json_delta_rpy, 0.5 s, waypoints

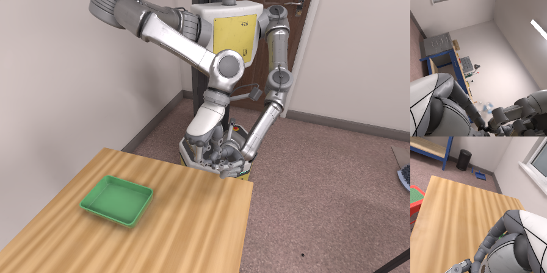R 675 -375 873, 13 10 -99, 36 -93 -5, 0, tips 18 44 123, 19 60 125, 7 48 69, -11 46 62. L 675 -368 856, 25 -89 38, -96 -27 -1, 0, tips 17 -38 134, 18 -61 135, 7 -49 68, -11 -47 60. Camera 1016 -536 1273, -70 30 -64, 40 92 -1

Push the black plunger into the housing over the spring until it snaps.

{"right": {"position": {"x": 0.7, "y": 0.8, "z": -1.2}, "rotation": {"roll": 0.0, "pitch": 0.1, "yaw": -0.1}, "thumb": {"thumb_x": 0.9, "thumb_y": 4.7, "thumb_z": -1.8}, "index": {"index_x": 0.9, "index_y": -6.0, "index_z": -3.0}, "middle": {"middle_x": 0.0, "middle_y": -0.1, "middle_z": 1.1}, "ring": {"ring_x": 0.0, "ring_y": -0.3, "ring_z": 0.5}}, "left": {"position": {"x": -0.1, "y": 1.0, "z": -1.4}, "rotation": {"roll": 0.1, "pitch": 0.0, "yaw": 0.0}, "thumb": {"thumb_x": 1.1, "thumb_y": -35.3, "thumb_z": -17.3}, "index": {"index_x": 6.7, "index_y": 33.7, "index_z": -19.0}, "middle": {"middle_x": 0.0, "middle_y": -0.1, "middle_z": 0.0}, "ring": {"ring_x": 0.0, "ring_y": 0.6, "ring_z": 0.1}}}
